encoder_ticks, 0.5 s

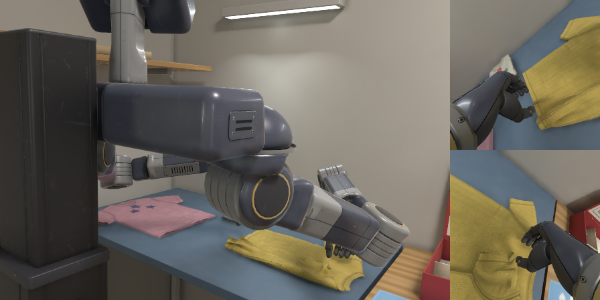R joints 20 69 -70 59 45 -76 43, 646 -139 41, -21 3 -98, 97 -14 -21, 34, tips 15 22 124, 21 71 125, 4 71 125, -12 72 122, -28 74 109. L joints 36 70 -80 87 41 -73 51, 596 142 82, 0 0 -100, -100 0 0, 34, tips 15 -22 124, 21 -71 125, 4 -71 125, -13 -72 122, -27 -74 109. Torso joints 507. Base. Camera -367 -507 484, 79 60 -16, 61 -79 4
2279,2834,1250,2716,2560,1181,2538,34,15,22,124,21,71,125,4,71,125,-12,72,122,-28,74,109,2456,2842,1135,3042,2513,1213,2623,34,15,-22,124,21,-71,125,4,-71,125,-13,-72,122,-27,-74,109,507,0,0,2048

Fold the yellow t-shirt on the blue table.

2299,2836,1246,2770,2525,1224,2525,34,15,22,124,21,71,125,4,71,125,-12,72,122,-27,74,109,2456,2842,1135,3041,2513,1213,2623,34,15,-22,124,21,-71,125,4,-72,125,-12,-72,122,-27,-74,109,507,0,0,2048
